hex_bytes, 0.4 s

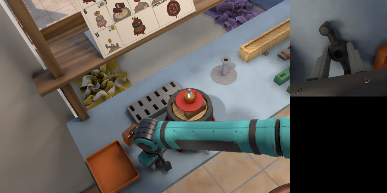R -88 964 398, 0 100 0, -69 0 -73, 31. Camera 989, -11 80 59, 99 13 0

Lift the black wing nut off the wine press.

7FD8018378008008008B2
